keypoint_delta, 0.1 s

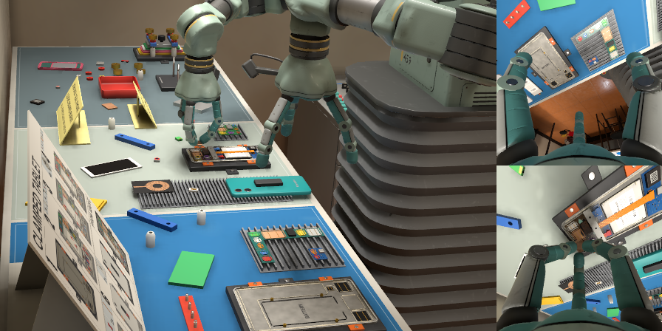R -73 638 1639, 0 100 0, 65 0 -76, 11, tips 0 -13 144, 12 7 145, -12 6 145. L 109 475 1204, 0 100 0, -22 0 97, 142, tips 0 82 147, 71 -41 147, -71 -41 147. Base. Camera 696, 2 39 92, 100 -6 0

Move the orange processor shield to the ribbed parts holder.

R507500465499501506500501495t500521487i472484478m528485478 L500500500500500499500500499 B500500500
